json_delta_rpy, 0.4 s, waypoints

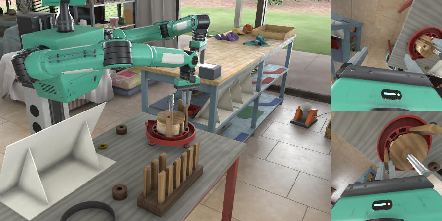R 596 147 183, 1 0 -100, -67 -74 -1, 11. L 558 377 304, 0 -1 -100, 0 -100 1, 110. Base. Camera 1111 -1149 768, -39 82 -41, 90 44 2

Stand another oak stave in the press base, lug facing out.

{"right": {"position": {"x": -0.4, "y": 0.1, "z": -3.9}, "rotation": {"roll": 0.0, "pitch": 0.2, "yaw": 0.0}, "grip": 0.29}, "left": {"position": {"x": 0.6, "y": -0.4, "z": -0.1}, "rotation": {"roll": 0.6, "pitch": 0.3, "yaw": 0.0}}, "base": {"forward": 0.2, "left": -0.8, "turn_left": 0.0}}
